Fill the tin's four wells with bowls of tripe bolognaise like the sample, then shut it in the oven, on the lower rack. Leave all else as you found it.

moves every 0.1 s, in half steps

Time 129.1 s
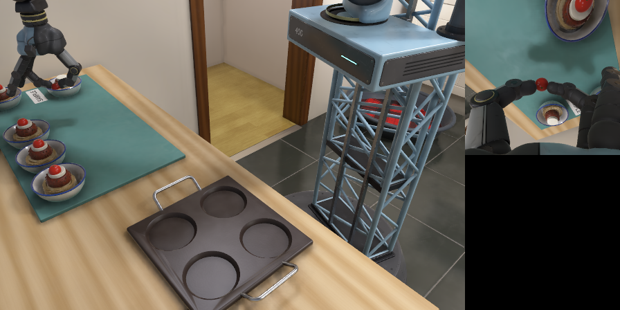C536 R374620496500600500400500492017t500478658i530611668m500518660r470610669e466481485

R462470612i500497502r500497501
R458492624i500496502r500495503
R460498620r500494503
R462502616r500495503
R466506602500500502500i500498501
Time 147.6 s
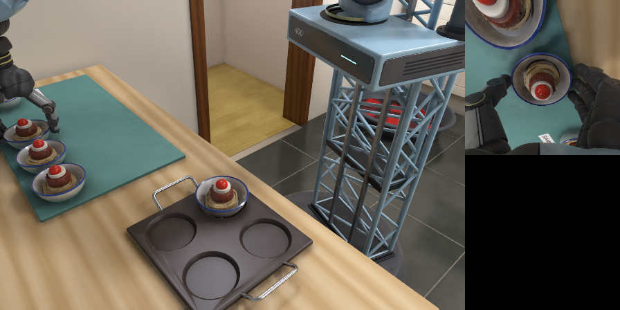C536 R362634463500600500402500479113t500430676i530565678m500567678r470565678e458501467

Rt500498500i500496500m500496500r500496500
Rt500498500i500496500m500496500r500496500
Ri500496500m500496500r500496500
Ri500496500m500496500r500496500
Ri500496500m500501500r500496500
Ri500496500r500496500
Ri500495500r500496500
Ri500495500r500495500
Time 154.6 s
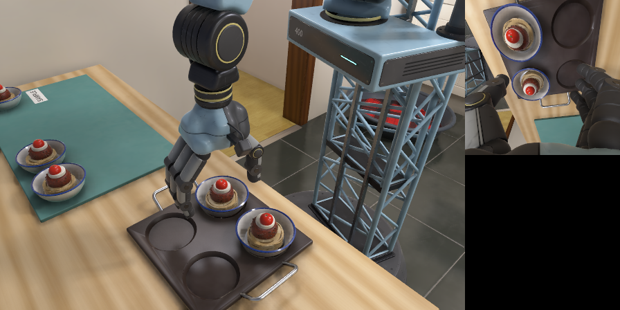C536 R489618387500600500411500455129t500423676i530572678m500576678r470572678e527447425

R372496564m500499500
R372496562m500498500
R372498562m500497500
R370500562
R370498562
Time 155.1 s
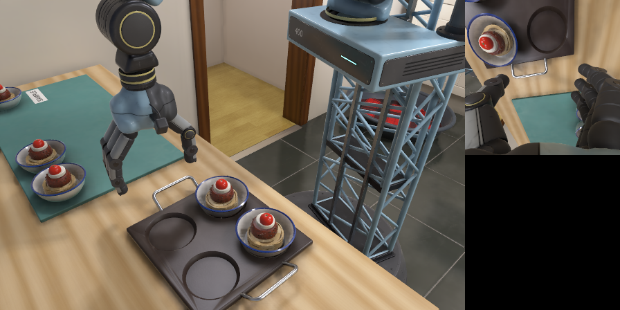C536 R456617403501600500411501455126t500424676i530573678m500574678r470573678e509451436

R372496562e440526534
R372496562e440528534
R372498562e440534536
R372498562e438538538
R372500562e440542536
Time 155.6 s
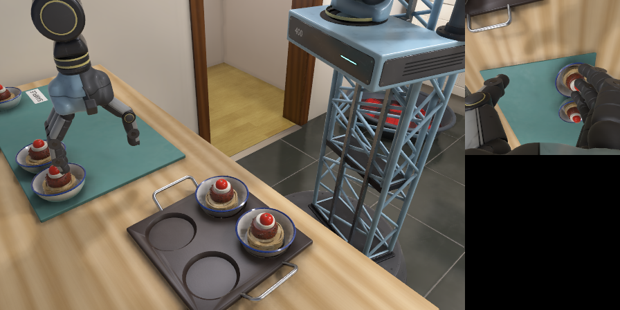C536 R424617418501600500411501455126t500424676i530573678m500573678r470573678e493459445

R372498562e438544536
R372502562e438552536
R376504560e440556536
R382508558e442560534
R402508548e452552528
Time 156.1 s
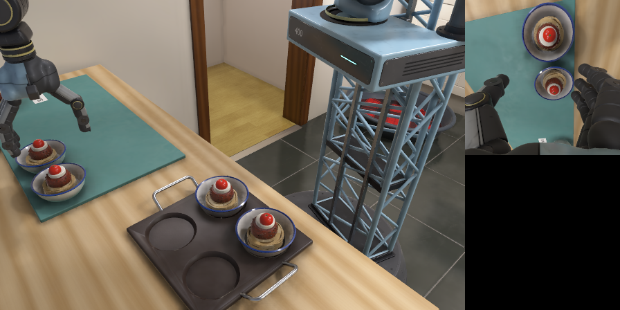C536 R395617432501600500411501455126t500424676i530573678m500573678r470573678e477473454

R426506536e464542522
R460504520e482522512
Re496506504
hold
hold
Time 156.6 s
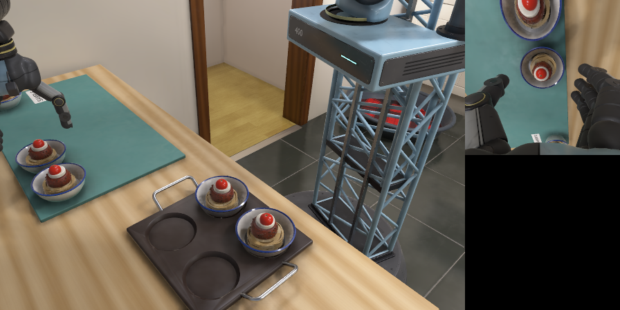C536 R382618438501600500411501455126t500424676i530573678m500573678r470573678e472479457

hold
R500522500
R500546500
R500566500
R498566500
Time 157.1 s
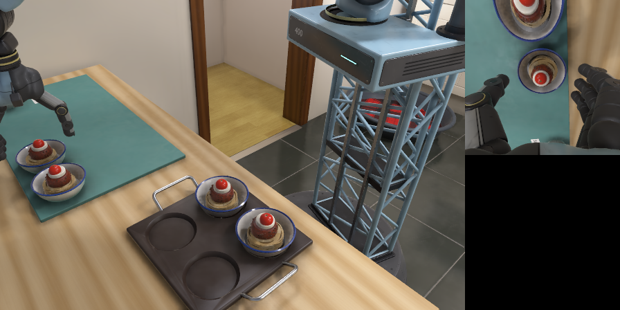C536 R382624438500600501411501455126t500424676i530573678m500573678r470573678e469483456

R500554500
R500540500
R500520500
hold
hold
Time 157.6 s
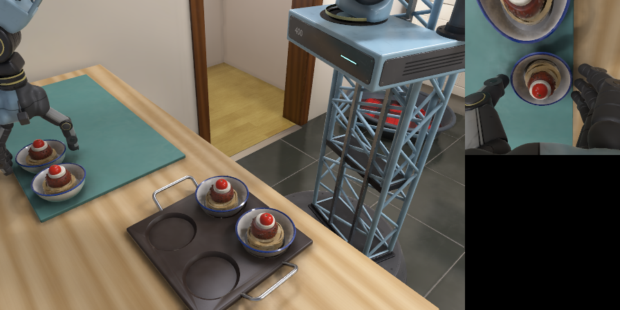C536 R382635438500600500411501455126t500424676i530573678m500573678r470573678e467489455

hold
Rt500504500i500496500m500497500r500497500
Rt500505500i500495500m500496500r500495500
Ri500495500m500496500
Rt500503500i500495500m500496500r500495500
Rt500503500i500495500m500496500r500495500
Ri500494500m500496500r500495500
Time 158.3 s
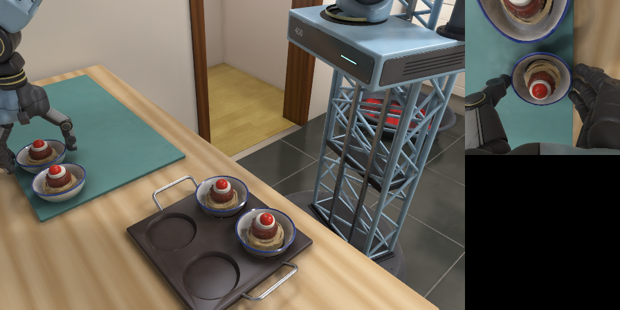C536 R382634438500600500411500455115t500429676i530566678m500568678r470566678e467489455

Rt500503500i500494500m500496500r500495500
Rt500504500i500494500m500496500r500495500
Rt500504500i500494500m500495500r500495500
Rt500499500i500494500m500495500r500495500
Ri500494500m500495500r500495500
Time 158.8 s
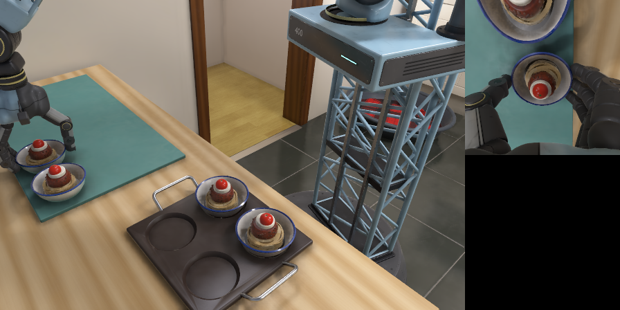C536 R382635438500600500411501455107t500432676i530558678m500562678r470560678e467489455

Rt500499500i500494500m500501500r500495500
R502500500i500495500m500501500r500495500
Ri500499500r500495500
Rr500495500
Rt500507500i500499500r500499500
Rt500510500i500497500m500498500r500499500
Rt500513500i500495500m500496500r500497500
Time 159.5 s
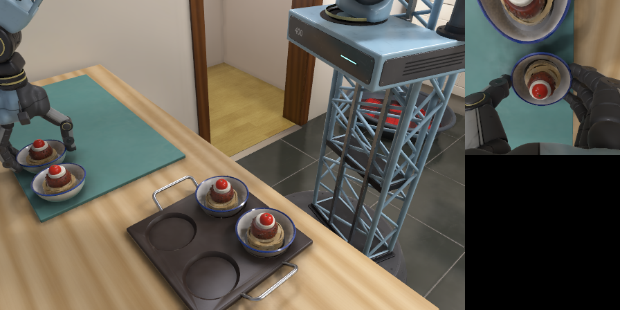C536 R382635438500600501411501455107t500431676i530553678m500562678r470553678e467489455

R500488498t500512501i500494500m500495500r500495500
R502468498r500494500
R508440494
R512414492
R532408478498494500500
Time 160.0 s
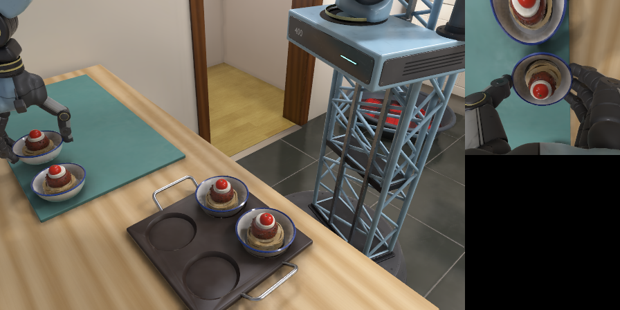C536 R383625437500600500411500455105t500433676i530553678m500562678r470554678e471482456

R560420460500482500500
R590446440500472500500
R610470424500466500500
R618488418500464498500
R620494418500462498500
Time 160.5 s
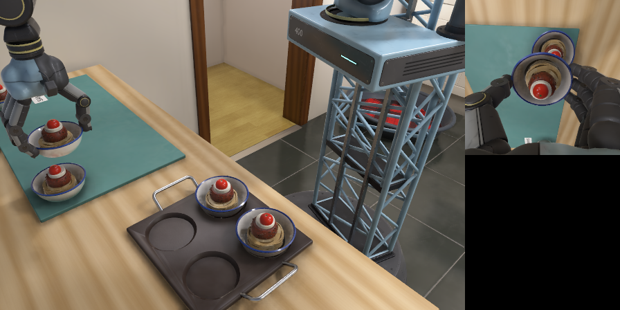C536 R405613422499600500423499436105t500433676i530553678m500562678r470554678e485464452

R620496416500462498500
R620494418500462498500
R620494418500462498500
R620496418500464498500
R620498418500466500500
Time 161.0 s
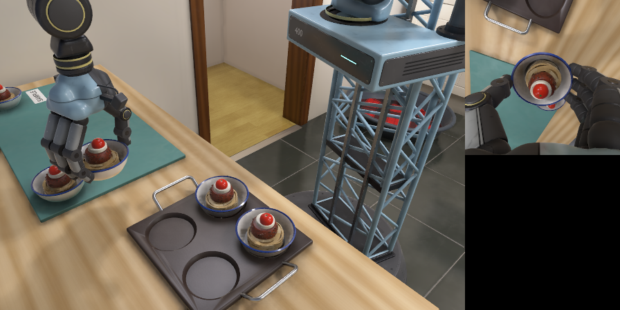C536 R435612402500600500448500414105t500433676i530553678m500562678r470554678e498455444

R618502420500466500500
R612504424500466498500
R600508432500468498500
R582510444500472498500e532498464
R566510456500476500500e526500468
